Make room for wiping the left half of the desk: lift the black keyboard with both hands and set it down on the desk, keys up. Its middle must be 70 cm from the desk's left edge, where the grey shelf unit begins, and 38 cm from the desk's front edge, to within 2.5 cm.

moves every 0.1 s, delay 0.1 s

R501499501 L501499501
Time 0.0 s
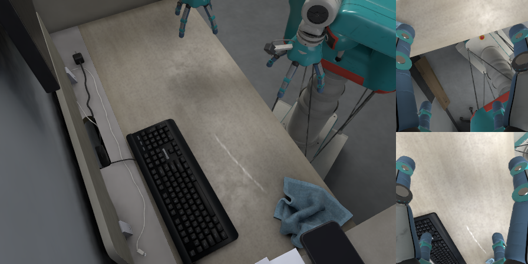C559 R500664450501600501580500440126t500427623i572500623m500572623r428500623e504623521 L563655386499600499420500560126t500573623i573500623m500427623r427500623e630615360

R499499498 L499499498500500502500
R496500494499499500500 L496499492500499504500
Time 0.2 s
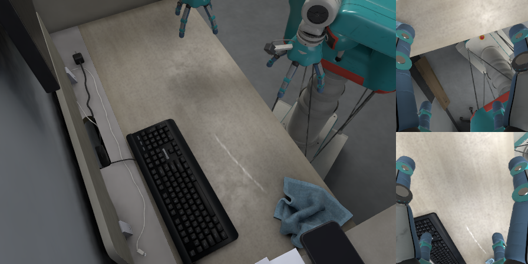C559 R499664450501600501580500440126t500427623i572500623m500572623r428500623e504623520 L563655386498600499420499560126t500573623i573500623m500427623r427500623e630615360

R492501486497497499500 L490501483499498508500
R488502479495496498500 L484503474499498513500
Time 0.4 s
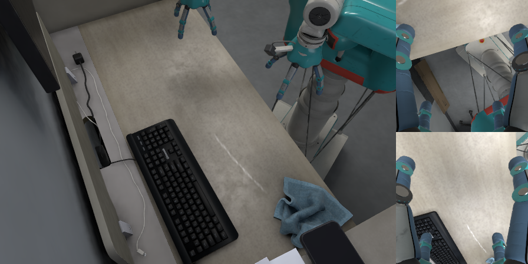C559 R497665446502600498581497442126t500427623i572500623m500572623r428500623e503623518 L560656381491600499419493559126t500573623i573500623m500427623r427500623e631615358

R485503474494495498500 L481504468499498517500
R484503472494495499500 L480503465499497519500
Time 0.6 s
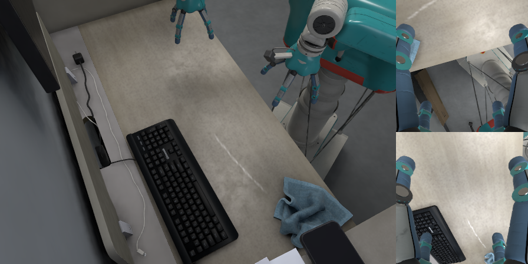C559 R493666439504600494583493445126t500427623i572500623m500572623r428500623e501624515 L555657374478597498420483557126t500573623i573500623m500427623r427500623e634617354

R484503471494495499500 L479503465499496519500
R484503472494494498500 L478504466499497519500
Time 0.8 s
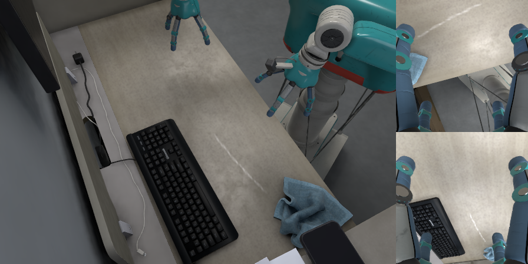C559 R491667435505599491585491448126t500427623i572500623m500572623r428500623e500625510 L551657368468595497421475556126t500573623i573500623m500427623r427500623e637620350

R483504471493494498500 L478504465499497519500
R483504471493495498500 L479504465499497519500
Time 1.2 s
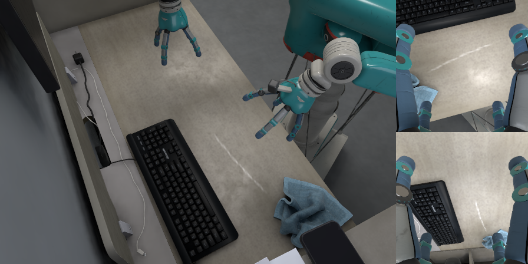C559 R483669422510598481588483456126t500427623i572500623m500572623r428500623e497627501 L541659353443582494428454553126t500573623i573500623m500427623r427500623e642627344

R484503472494494499500e497503476 L478504465499497519500
R483503472493494498500 L478504465499497519500
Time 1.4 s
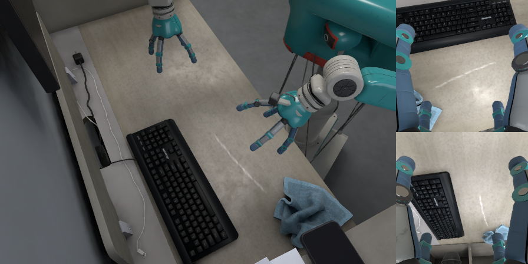C559 R480670415511597478590481461126t500427623i572500623m500572623r428500623e496628495 L536660345432573492434445551126t500573623i573500623m500427623r427500623e644632342

R483503471493495498500 L479503465499497519500
R484504471494495498500 L478504466499497519500
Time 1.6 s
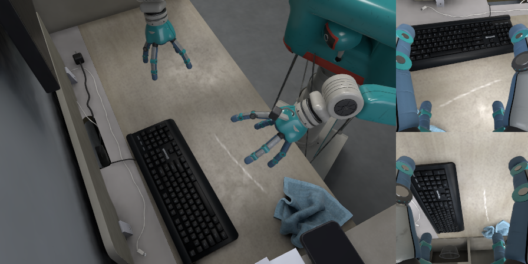C559 R476671409514595473591477466126t500427623i572500623m500572623r428500623e496630489 L531661337423563490441436550126t500573623i573500623m500427623r427500623e644637341

R484504471494495498500 L477504466499497519500
R484504472494495499500 L477504466499496519500
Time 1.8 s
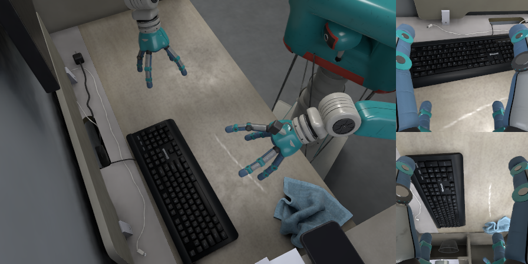C559 R472672401518593469592473471126t500427623i572500623m500572623r428500623e496632482 L524662327414549487452427549126t500573623i573500623m500427623r427500623e643642340

R483504473494495499500 L478503466499496519500
R484503473494495498500 L479503467498497518500
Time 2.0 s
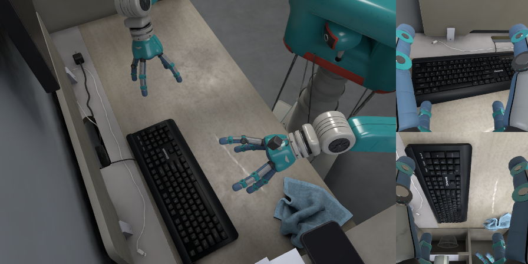C559 R469673396519592467593472475126t500427623i572500623m500572623r428500623e496634475 L520663322409540485458423548126t500573623i573500623m500427623r427500623e640648342

R487502477495496499500 L483502473499498515500
R491501485496497500500 L488501482499498510500
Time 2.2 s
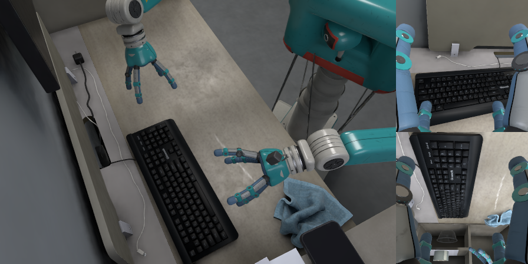C559 R465674390522590463593470480126t500427623i572500623m500572623r428500623e498636467 L516664314405527484468418548126t500573623i573500623m500427623r427500623e637653344

R496499493 L494499491499498506500
R499498498499500500500
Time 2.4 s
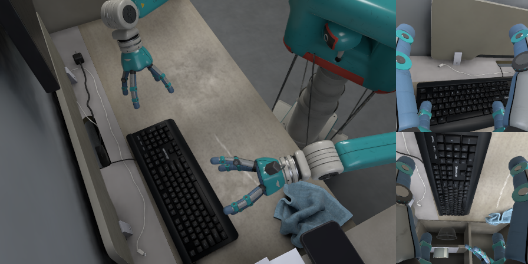C559 R465674389522590462593469481126t500427623i572500623m500572623r428500623e499637464 L515664313405525482470418548126t500573623i573500623m500427623r427500623e634655346

L500499500
hold
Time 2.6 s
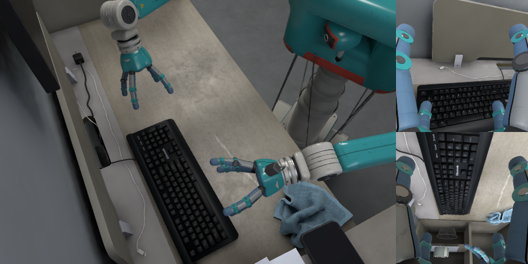C559 R465674388522590462593469481126t500427623i572500623m500572623r428500623e499637463 L515664313405524482470418548126t500573623i573500623m500427623r427500623e634655346

hold
hold
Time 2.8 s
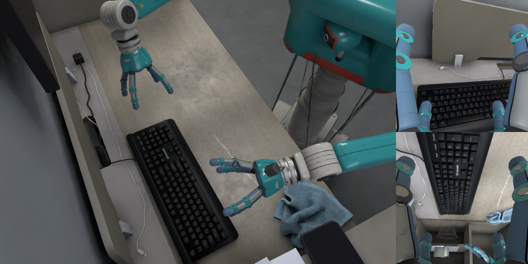C559 R465674388522590462593469481126t500427623i572500623m500572623r428500623e499637463 L514664313405524482470418548126t500573623i573500623m500427623r427500623e634655346

hold
L501497501
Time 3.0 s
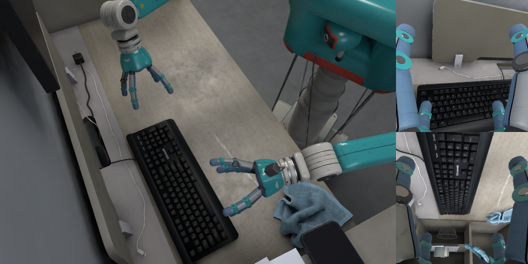C559 R465674388522590462593469481126t500427623i572500623m500572623r428500623e499637463 L514664313405524482470418548126t500573623i573500623m500427623r427500623e634655346

R501497502 L502496502
hold
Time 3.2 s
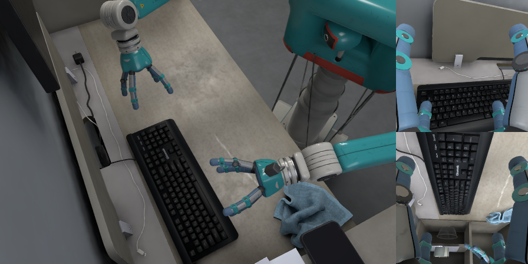C559 R465674389522590462593469481126t500427623i572500623m500572623r428500623e499637464 L515663313405524482470418548126t500573623i573500623m500427623r427500623e635655346

hold
hold
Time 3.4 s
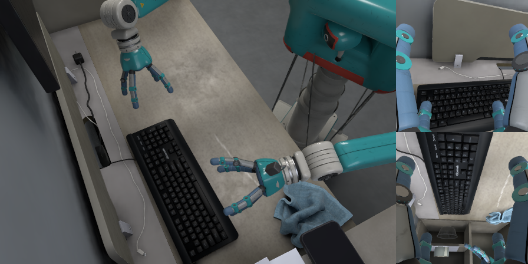C559 R465674389522590462593469481126t500427623i572500623m500572623r428500623e499637464 L515663313405524482470418548126t500573623i573500623m500427623r427500623e635655346

hold
R501503500e500505499 L500502501e499503500
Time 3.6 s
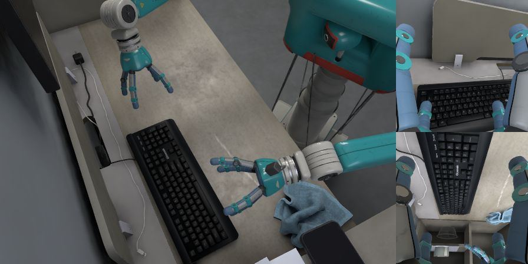C559 R465674389522590462593469481126t500427623i572500623m500572623r428500623e499637464 L515663313405524482470418548126t500573623i573500623m500427623r427500623e635655346

R501510500e498512500 L500510500e500509498
R500518500e497520501 L500518500e501517496
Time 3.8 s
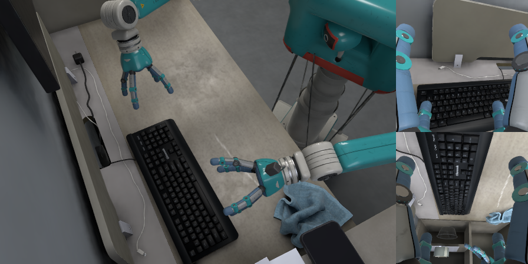C559 R465677389522590462593469481126t500427623i572500623m500572623r428500623e499639464 L515667313405524482470418548126t500573623i573500623m500427623r427500623e635656345

R500522501e496524502 L500524500e501523495
R500524501500500500500e495525503 L501525500501500500500e501524495
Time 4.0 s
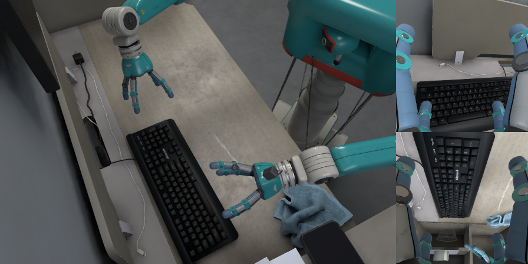C559 R465681388522590463593469481126t500427623i572500623m500572623r428500623e498644464 L514671313405524482470418548126t500573623i573500623m500427623r427500623e635661344

R500521501e496522502 L501521501e502522494
R501520501e496522502 L501519501e502521494
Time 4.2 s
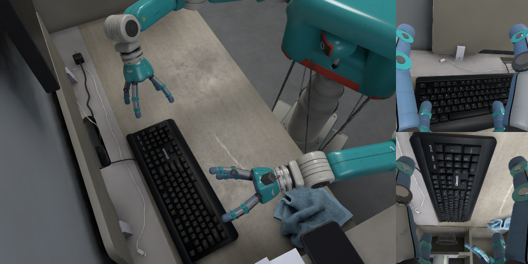C559 R464687388522590463593469481126t500427623i572500623m500572623r428500623e497649465 L515677313405525482470417548126t500573623i573500623m500427623r427500623e635666343

R501518501e496521502 L501518501e501520494
R501516501500500499500e496520502 L501517501e501520494
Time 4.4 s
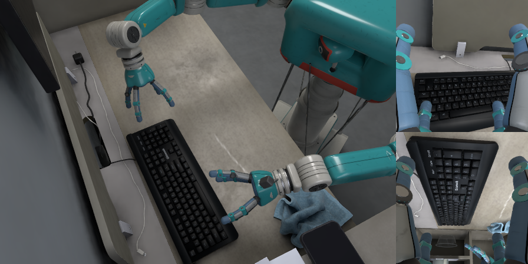C559 R464691389522590463593469481126t500427623i572500623m500572623r428500623e496653466 L515681313405525482470417548126t500573623i573500623m500427623r427500623e636670342

R501517501e496521501 L501517501e501521494
R501516501e496520502 L500516501e501521495
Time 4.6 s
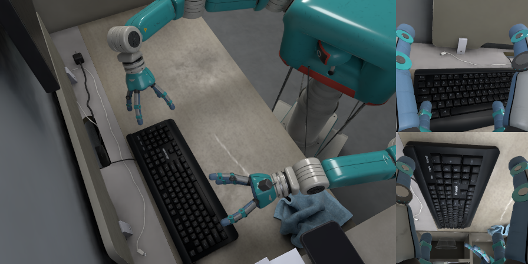C559 R465696388523590463593468481126t500427623i572500623m500572623r428500623e495658466 L515686313405525482470417548126t500573623i573500623m500427623r427500623e636675341

R500516501e496520503 L500515501e500521495
R500515501e496520502 L501515501e501521494
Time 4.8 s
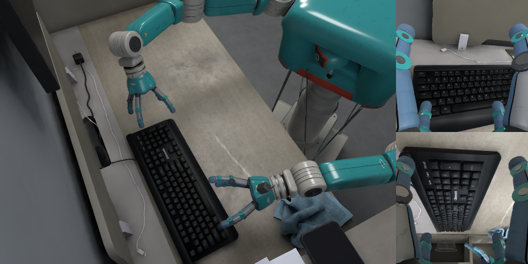C559 R465699389523590463593468481126t500427623i572500623m500572623r428500623e494662467 L514689313405524482470417548126t500573623i573500623m500427623r427500623e636679340

R501516500e496520502 L501516500e501523494
R501515500e495520503 L500515501e501525494
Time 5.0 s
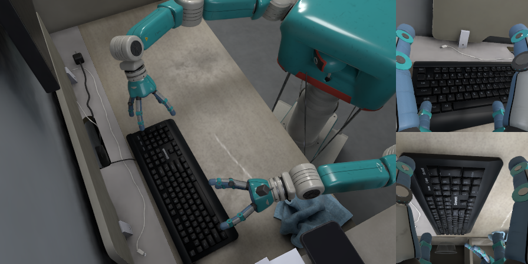C559 R465703389523590463593468481126t500427623i572500623m500572623r428500623e493666467 L515693313405525482470417548126t500573623i573500623m500427623r427500623e636684338

R501514501500500501500e495522503 L501514502e501527494
R501510501e495520503 L501510502e501525494
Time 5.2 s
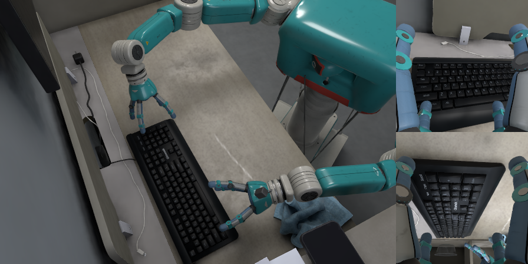C559 R465706388523590463593469481126t500427623i572500623m500572623r428500623e492671468 L515696313405525482470417547126t500573623i573500623m500427623r427500623e637690337

Re497513502 L501502501499500500500e500517496
R501499501499500500500 L501497501e500507499
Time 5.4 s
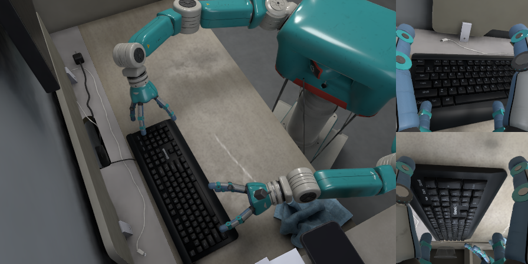C559 R465708389522590463593469481126t500427623i572500623m500572623r428500623e491674468 L515697313405524482470418548126t500573623i573500623m500427623r427500623e637694336

R501496501
hold
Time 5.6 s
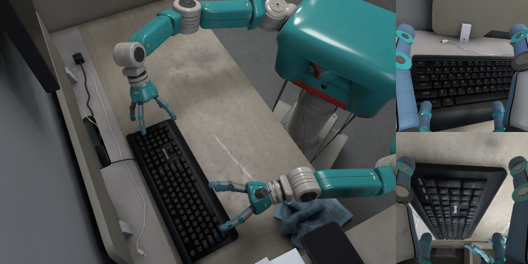C559 R465707389522590462593469481126t500427623i572500623m500572623r428500623e491674469 L515697313405524482470418548126t500573623i573500623m500427623r427500623e637694336

hold
L501500500
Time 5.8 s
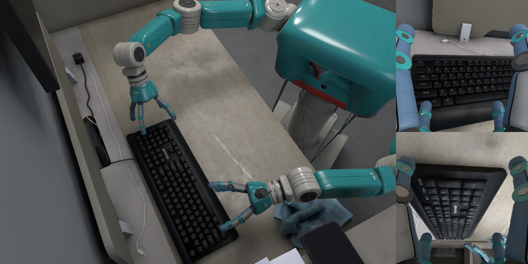C559 R465707389522590462593469481126t500427623i572500623m500572623r428500623e491674469 L515697313405524482470418548126t500573623i573500623m500427623r427500623e637694336

R498501498 L501501496500502500500
R496502494 L502502489500503500500
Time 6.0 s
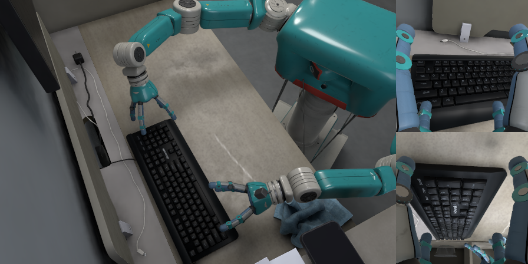C559 R464708388522590462593469481126t500427623i572500623m500572623r428500623e491674468 L515697312404525484471418549126t500573623i573500623m500427623r427500623e637694336

R493503488 L504503480500504500500
R490505484 L505503474500505500500
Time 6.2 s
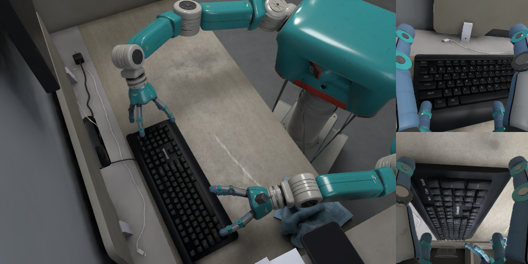C559 R462709385522590462593469481126t500427623i572500623m500572623r428500623e492674464 L516698307404525487472418549126t500573623i573500623m500427623r427500623e636693336

R491508485 L504506477499505501500
R494509490 L503510485499504501500
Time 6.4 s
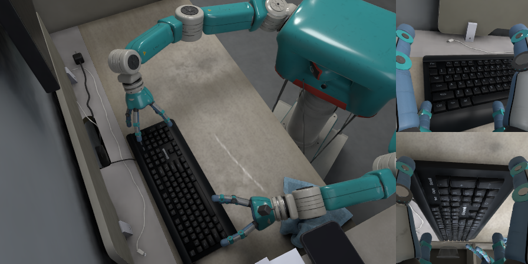C559 R460711382522590462593469481126t500427623i572500623m500572623r428500623e494675457 L516701302403524490474418550126t500573623i573500623m500427623r427500623e634695338

R497512496500501500500 L502514493
R500515500 L501518498500501500500
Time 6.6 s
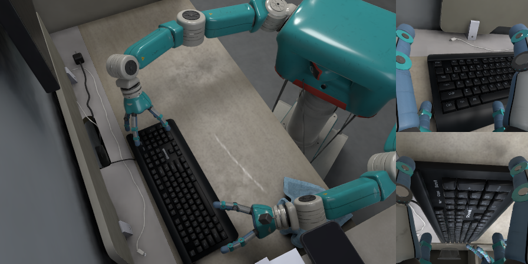C559 R460713381522590462593469481126t500427623i572500623m500572623r428500623e495676455 L517703301403524491475418551126t500573623i573500623m500427623r427500623e633697339

R500514501 L500516501
R500508501 L501510501
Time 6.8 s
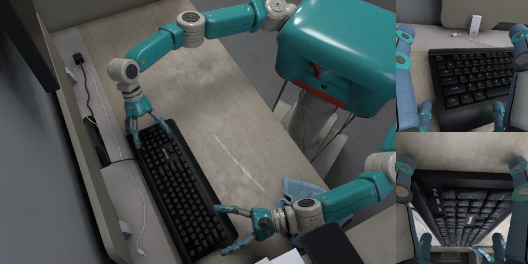C559 R460716381522590462593469480126t500427623i573500623m500572623r428500623e495678456 L517707301403524492475418551126t500573623i573500623m500429624r427500623e632699340

R501504500 L501506501
hold
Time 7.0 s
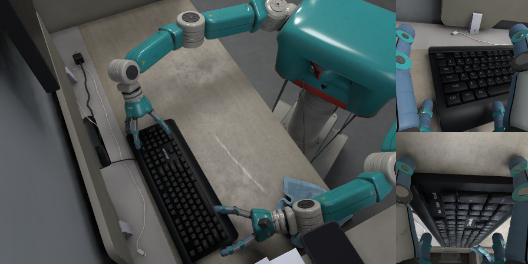C559 R460716381522590463593469480126t500427623i572500623m500572623r428500623e495678456 L517707301403524491475418551126t500573623i573500623m500432625r427500623e632700340

Lm500494498
R500504500 Lm500492497
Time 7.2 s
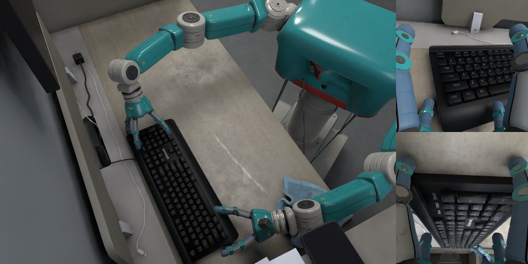C559 R460716381522590463593469480126t500427623i572500623m500572623r428500623e495678455 L517708301403524491475418551126t500573623i573500623m500433625r427500623e632700340

L499502502m500491497
R501503497i502500500 L498499506m500490496
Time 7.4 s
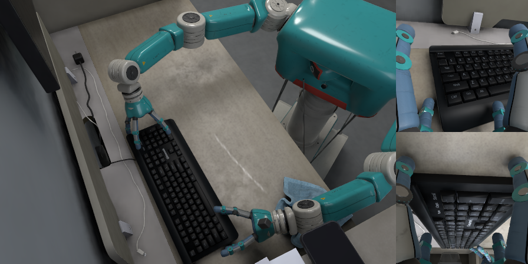C559 R460716381522590463593469480126t500427623i572500623m500572623r428500623e495678455 L517708301403524491475418552126t500573623i573500623m500433625r427500623e632700340

R503501494499500500500 L496496510501501500500m500489496
R506501490i501500500 L493496515501502500500m500489495
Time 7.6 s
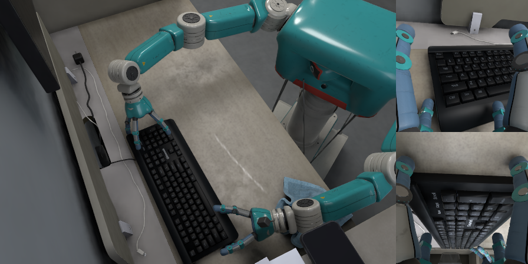C559 R461716380522590463593470480126t500426623i576500622m500572623r428500623e495677454 L516706303403524492475418552126t500573623i573500623m500428624r427500623e633699340

R507500487 L492497518501503500500
R507500488i497500501 L492498519
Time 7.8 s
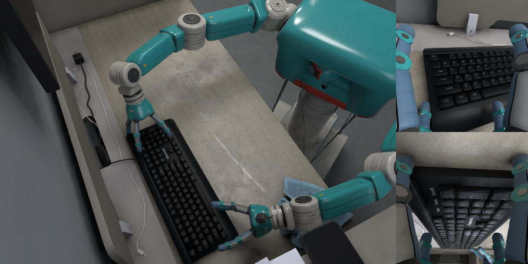C559 R461717379522591463593470480126t500423621i577500622m500572623r428500623e496677453 L515705305403524492476419553126t500573623i573500623m500422621r427500623e632699340

R507499489t500505502i495500501 L493500518
R507496491t500509504i494500502 L494500515503502500500m500504502
